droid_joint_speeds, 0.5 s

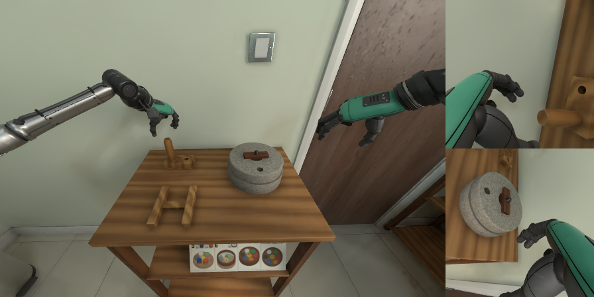R joints 72 60 -33 102 89 -82 -42, 558 -265 220, 33 -12 -93, 37 93 1, 79, tips 15 0 124, 23 94 126, 6 94 126, -10 41 66, -21 39 59. L joints 98 57 -74 90 70 -65 -6, 652 296 177, 22 31 -93, -84 55 -1, 68, tips 15 -5 124, 23 -89 125, 6 -88 125, -10 -41 66, -21 -39 59. Torso joints 193. Base. Camera 176 11 436, 81 11 -57, 12 -99 -2

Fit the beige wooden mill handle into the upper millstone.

[0.00, 0.00, 0.00, 0.00, 0.00, 0.00, 0.00, 0.18, 0.000, 0.000, 0.000, 0.000, 0.000, 0.000, 0.000, 0.000, 0.000, 0.000, 0.000, 0.000, 0.000, 0.000, 0.000, -0.02, 0.02, -0.09, 0.01, -0.01, 0.10, 0.03, 0.39, 0.000, -0.011, 0.000, 0.000, 0.010, 0.000, 0.000, 0.011, 0.000, 0.000, 0.000, 0.000, 0.000, 0.000, 0.000, 0.001, 0.000, 0.000, 0.000]
